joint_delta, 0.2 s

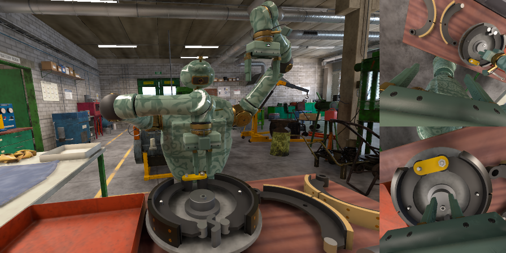R joints 120 22 -95 100 -111 108 42, 495 -59 143, 0 0 -100, -2 100 0, 29. L joints 170 34 -111 87 -94 144 -173, 408 194 436, 0 0 -100, 17 -98 0, 110. Torso joints 201. Base. Camera 1017 -167 358, -98 14 -14, 14 99 -4

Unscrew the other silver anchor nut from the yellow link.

R480505535563476525789500 L500500500500500500500500 B500500500
